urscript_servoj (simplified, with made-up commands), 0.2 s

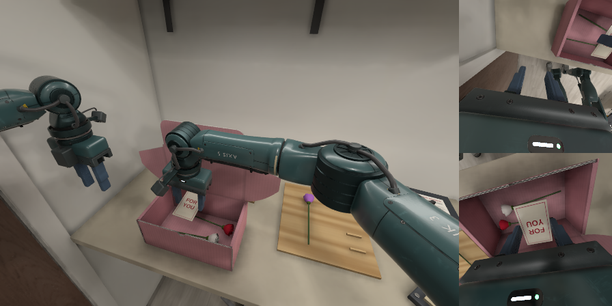R joints 87 -8 -92 59 -95 81 -96, 507 120 134, 10 7 -99, 28 95 10, 57. L joints 103 59 -96 95 -82 95 -160, 474 326 229, -1 0 -100, -28 -96 0, 40. Torso joints 378. Base. Camera 118 2 546, 84 2 -54, 2 -100 0
right: servoj([1.5191, -0.1454, -1.6057, 1.0289, -1.6631, 1.4166, -1.6695])
right: rq_move(122)
left: servoj([1.8028, 1.0310, -1.6827, 1.6574, -1.4387, 1.6545, -2.8002])
left: rq_move(163)
set_torso([0.378])
set_base([0.000, 0.000, 0.0000])

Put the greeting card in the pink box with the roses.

right: servoj([1.4317, -0.1645, -1.6595, 0.9684, -1.7079, 1.3325, -1.6968])
right: rq_move(128)
left: servoj([1.8030, 1.0321, -1.6825, 1.6584, -1.4387, 1.6545, -2.8001])
set_base([0.000, 0.000, 0.0001])
